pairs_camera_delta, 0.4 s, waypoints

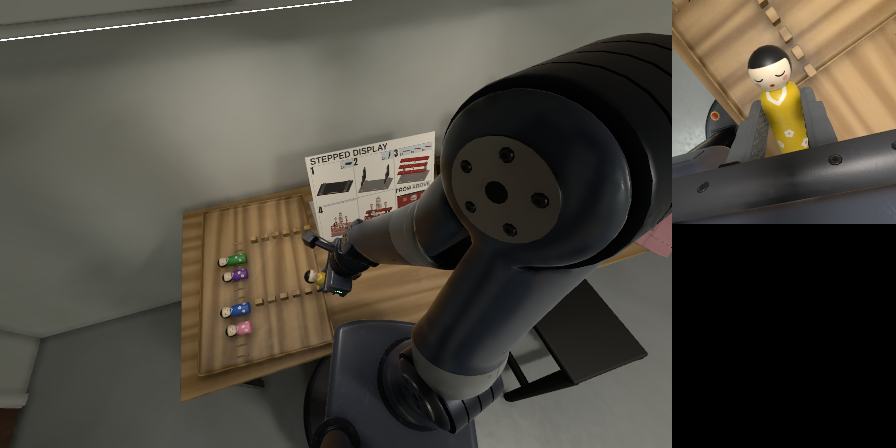R -25 134 653, -34 45 82, 11 -85 51, 31. Base. Head 6 57. Camera 825, 0 -54 -84

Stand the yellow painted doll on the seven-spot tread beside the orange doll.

position x=+130 y=-66 z=+20 rotation rx=+6.9 ry=+0.9 rz=+17.8 grip=-31
